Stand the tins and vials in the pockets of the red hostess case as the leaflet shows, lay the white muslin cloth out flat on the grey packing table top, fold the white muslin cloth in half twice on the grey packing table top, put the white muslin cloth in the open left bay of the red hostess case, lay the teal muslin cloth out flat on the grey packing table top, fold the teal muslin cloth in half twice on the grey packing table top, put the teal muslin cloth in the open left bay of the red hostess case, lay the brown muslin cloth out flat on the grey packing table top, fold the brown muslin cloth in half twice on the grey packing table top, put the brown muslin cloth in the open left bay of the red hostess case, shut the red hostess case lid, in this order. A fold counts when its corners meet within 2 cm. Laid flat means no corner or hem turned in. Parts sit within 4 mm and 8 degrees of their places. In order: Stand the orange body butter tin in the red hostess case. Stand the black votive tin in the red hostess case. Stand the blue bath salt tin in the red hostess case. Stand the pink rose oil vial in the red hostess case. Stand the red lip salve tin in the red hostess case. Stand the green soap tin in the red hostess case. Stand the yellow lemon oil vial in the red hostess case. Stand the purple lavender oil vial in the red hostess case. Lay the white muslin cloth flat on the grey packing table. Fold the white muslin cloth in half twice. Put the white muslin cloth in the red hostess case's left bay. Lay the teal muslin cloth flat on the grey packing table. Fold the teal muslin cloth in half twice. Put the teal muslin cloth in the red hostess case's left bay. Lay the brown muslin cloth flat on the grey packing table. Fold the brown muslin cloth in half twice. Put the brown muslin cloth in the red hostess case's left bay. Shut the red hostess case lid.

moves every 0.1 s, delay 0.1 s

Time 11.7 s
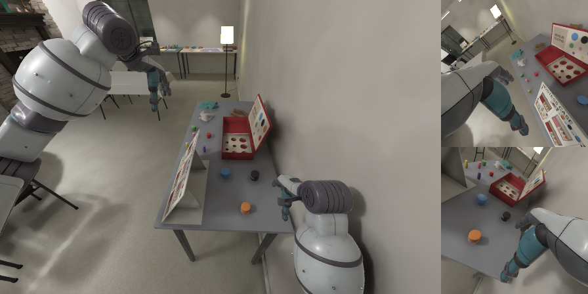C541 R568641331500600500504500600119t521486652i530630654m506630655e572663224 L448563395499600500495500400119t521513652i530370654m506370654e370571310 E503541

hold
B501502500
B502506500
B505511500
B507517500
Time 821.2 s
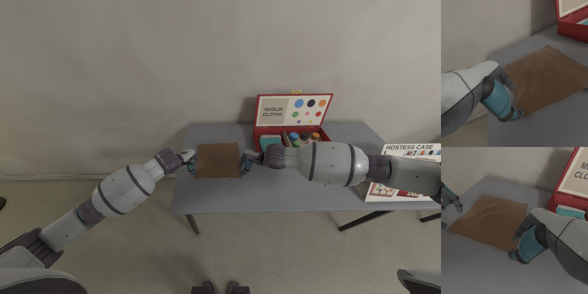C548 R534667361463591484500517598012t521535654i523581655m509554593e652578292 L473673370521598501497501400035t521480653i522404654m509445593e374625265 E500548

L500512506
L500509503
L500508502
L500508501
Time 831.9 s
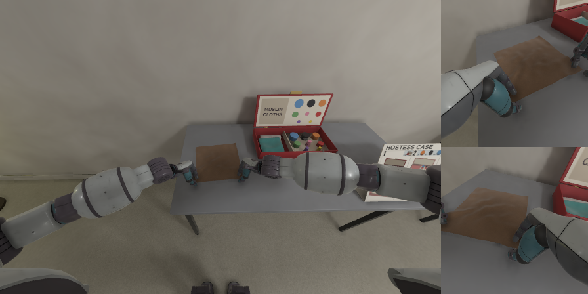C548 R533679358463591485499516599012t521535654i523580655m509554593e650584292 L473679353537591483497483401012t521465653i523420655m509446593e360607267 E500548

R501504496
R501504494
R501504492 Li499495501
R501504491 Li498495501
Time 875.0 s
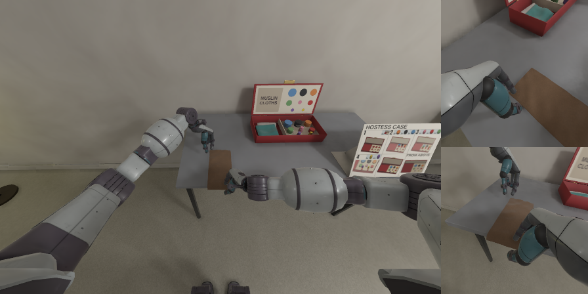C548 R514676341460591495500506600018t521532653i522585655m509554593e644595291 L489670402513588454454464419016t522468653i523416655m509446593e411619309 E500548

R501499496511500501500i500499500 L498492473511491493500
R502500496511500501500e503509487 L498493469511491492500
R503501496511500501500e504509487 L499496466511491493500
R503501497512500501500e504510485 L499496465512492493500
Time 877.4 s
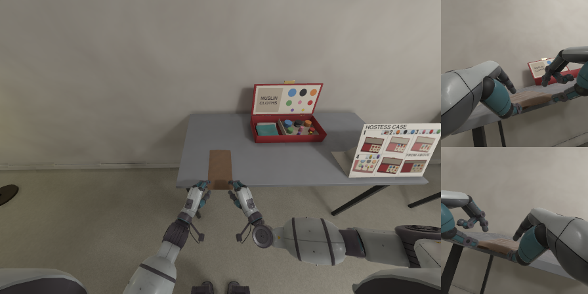C548 R520679340453554569500421561017t521532653i523584655m509554593e644617266 L492677340546553571500580440017t521469653i523416655m509446593e429651182 E500548

L500506498503500500500
L500502500501500500500
hold
hold
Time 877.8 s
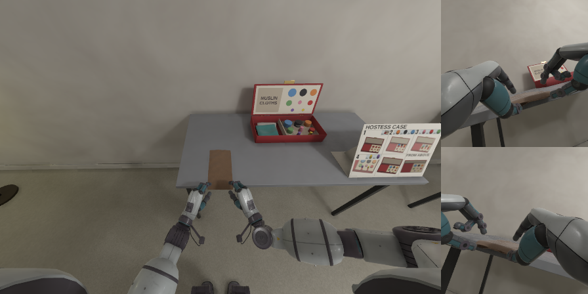C548 R520680340453552571499419559017t521532653i523584655m509554593e643618266 L492680340547549574500583444017t521469653i523416655m509446593e432652182 E500548

hold
hold
R500500501
R500501501
hold
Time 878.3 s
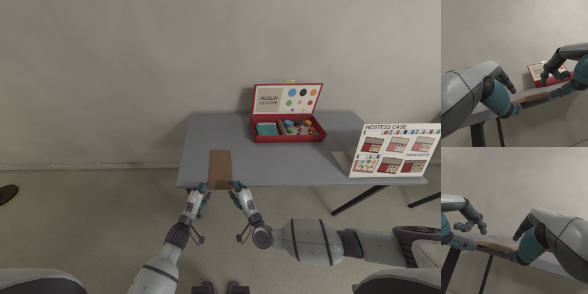C548 R520680340453552571499419559017t521532653i523584655m509554593e643618266 L492680340547549573500583444017t521468653i523416655m509446593e431652182 E500548

hold
hold
R500502500501500500500t500497500i500503500 L500502500501500500500t500503500i499497500
R499505500502500500500 L500505500
R499509501503500500500 L500509501502500500500
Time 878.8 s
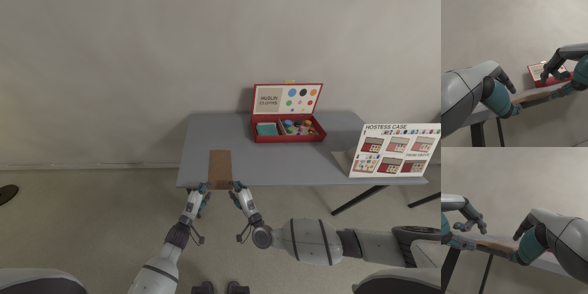C548 R520681340453552572499419558018t521531653i523585655m509554593e643618266 L492680340547549574500583445018t521469653i523415655m509446593e432652182 E500548

R499511502503500500500 L500511502503500500500
R499511505504500500500 L500512506503500500500
R499510508505500500500 L500510509503500500500
R499507510504500500500 L500507511503500500500
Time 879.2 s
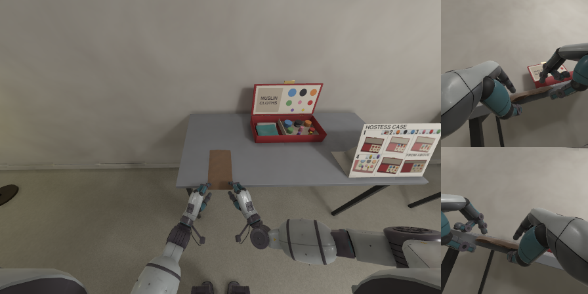C548 R520685342453547575500415553021t521529653i523587655m509554593e640621266 L492685342547546576500586448021t521471653i522413655m509446593e434653184 E500548

R500504510502500500500e495502508 L499504510
R500501508501500500500 L499501508
R500500505501500500500 L500501505
R500499503 L500499503
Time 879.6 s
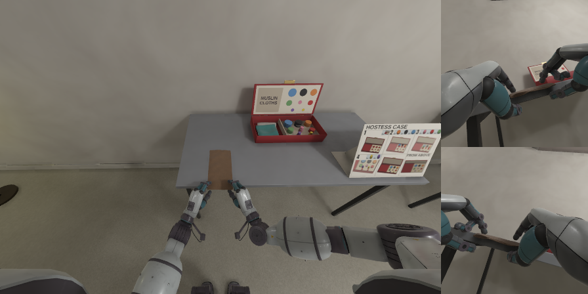C548 R520686345453545576500414551021t521529653i523587655m509554593e637622268 L492686344547544577500587450021t521471653i522413655m509446593e435655188 E500548

hold
hold
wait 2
R500499500t500503500i500498500 L500498500t500497500i500502500
R500497499t500506500i500495500 L500496500t500494500i500505500
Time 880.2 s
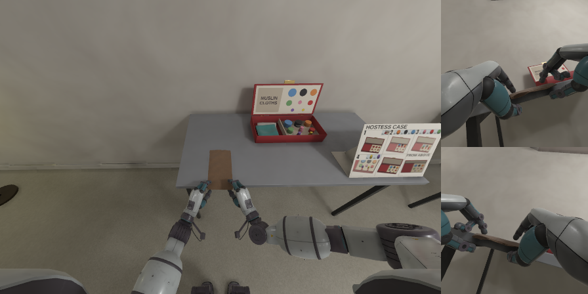C548 R520686346453544576500413550021t521529653i523587655m509554593e637622269 L492686345547544577500587450021t521471653i522413655m509446593e435655189 E500548

R500496499i500495500 L500495499t500494500
R500496498t500505500i500494500 L500496498t500495500i501505500
R500496498t500504500i501494500 L500496498t500496500i501505500
R500496498t500499500i501494500 L500496498t500496500i501505500
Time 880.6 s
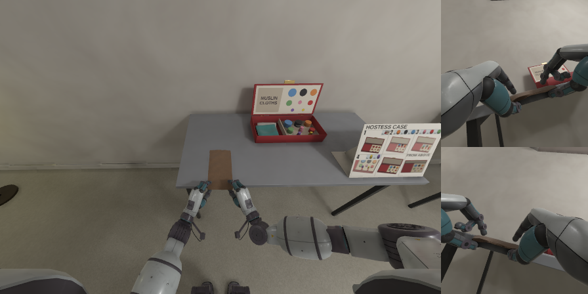C548 R520684345453544576500413550013t521535653i523581655m509554593e638622269 L492684345547544577500587450012t521465653i523418655m509446593e435655188 E500548

R500496498i501494500 L500496498t500495500i500505500
R501497498t500498500i501495500 L500497498t500495500i500505500
R501497498i500495500 L500497499t500495500i500505500
R500497498i500495500 L500497499t500495500i501505500
